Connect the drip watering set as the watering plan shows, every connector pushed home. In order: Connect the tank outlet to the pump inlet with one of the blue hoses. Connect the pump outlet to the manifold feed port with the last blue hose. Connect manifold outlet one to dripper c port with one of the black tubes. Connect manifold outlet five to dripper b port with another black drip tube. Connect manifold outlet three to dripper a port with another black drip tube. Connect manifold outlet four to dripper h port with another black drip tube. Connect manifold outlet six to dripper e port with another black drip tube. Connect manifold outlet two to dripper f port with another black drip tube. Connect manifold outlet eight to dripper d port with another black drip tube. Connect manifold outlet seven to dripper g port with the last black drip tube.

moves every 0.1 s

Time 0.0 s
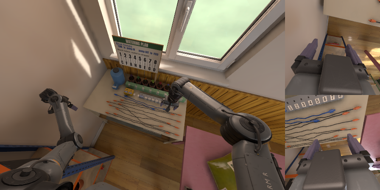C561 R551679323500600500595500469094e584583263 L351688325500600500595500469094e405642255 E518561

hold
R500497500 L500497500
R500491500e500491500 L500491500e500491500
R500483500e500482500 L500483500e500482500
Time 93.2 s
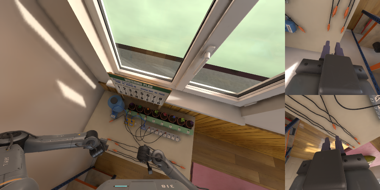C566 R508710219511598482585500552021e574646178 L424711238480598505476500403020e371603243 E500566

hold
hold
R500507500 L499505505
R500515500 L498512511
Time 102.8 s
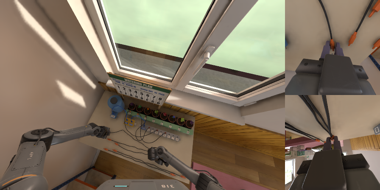C566 R554744207563572472540500592012e580649195 L415753261494600501474500403020e383617246 E500566

L500494500502499509500
L502492499503500512500
L506491499504500514500
L508491498504500515500
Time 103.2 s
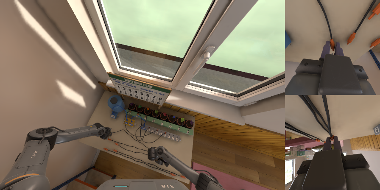C566 R554744207563572472540500592012e580649195 L417749260476597506475500403020e386619247 E500566

L511492497504500515500
L513492497504500515500
L513492497504500515500
L511493497503500514500
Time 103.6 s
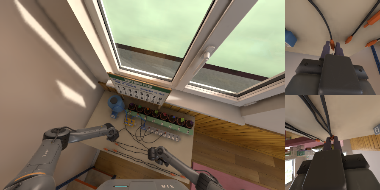C566 R554744207564572472540500592012e580649195 L422745259455588512474500403020e396627248 E500566

L508494497503500510500
L506496498502500506500
hold
L501500500500500501500
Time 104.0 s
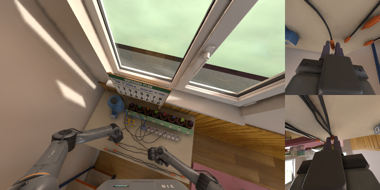C566 R554744207563572472540500592012e580649195 L424744258448584514474500403020e402632246 E500566

R500500500 L500500500500500501500
hold
L500500500
hold
hold
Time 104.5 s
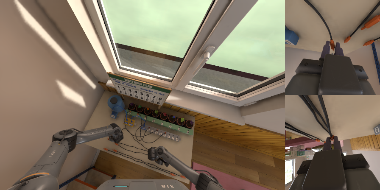C566 R554744207563572472540500592012e580649195 L424744258447584514474500403020e403632246 E500566

L499502500499500496500
R501499500 L497505501498501492500
R501499500 L494507502496501488500
R503499500 L495508502495502484500
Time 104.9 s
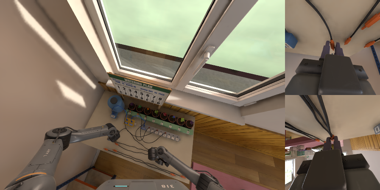C566 R554744207563572472540500592012e580649195 L423747259460591511473499404020e397628248 E500566

R503499500 L494509502495502482500
R502499499 L494509501495502482500e477480502
R503499499 L496508501495502483500
R503499500 L497508502496502486490
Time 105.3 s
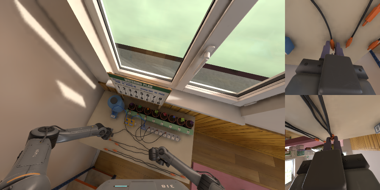C566 R556743206563572472540500592012e581648194 L421750260485599504470500405020e387619249 E500566

R503499500 L498508501498501492490
R502499500 L499506500499500496490
R503499500 L501503500500500499485
R503499500 L500501500500500500500
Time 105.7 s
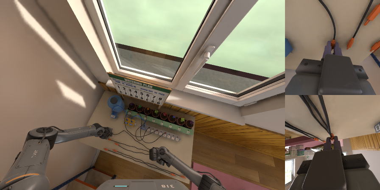C566 R557743206563572472540500592012e582648193 L420752260490599503470500405012e386619248 E500566

R506499499500499500500
R509499498500498500500
R513499498500498500500
R516500498500498500500
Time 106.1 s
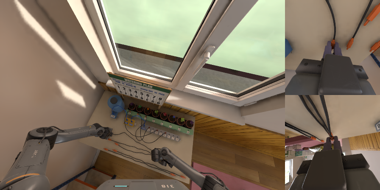C566 R561743206564572474538500593012e586647193 L420752260490599503470500405012e386619248 E500566

R514500498500498500500
R509500499500498500500 L500500500500500500520
R504500500
hold
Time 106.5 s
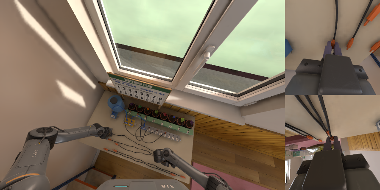C566 R565743205565572475535500594012e589646193 L421752260490599503470500405012e386619248 E500566

hold
hold
hold
hold
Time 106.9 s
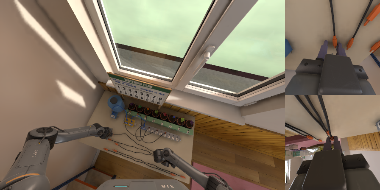C566 R565743205565572475535500594012e589646193 L420752260490599503470500405032e386619248 E500566

L499497501501500503500
L499494501502500506500
L502491499503500509500
L505490498504500513500
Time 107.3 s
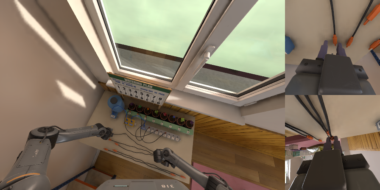C566 R565743205565572475535500593012e589646193 L421749260479598507470500405032e387619249 E500566

L509490496505500516500
R501500500 L514491496505500517500
L515492496505500516500
L514493496505500515488
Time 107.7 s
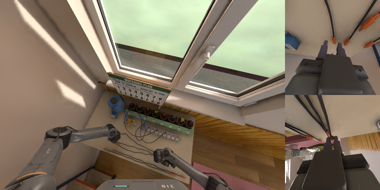C566 R565743205565572475535500594012e589646193 L426745258457589514470500405032e397627249 E500566

L511494496504500512500
L508496497502500507500
L503498499501500504500
L500500500
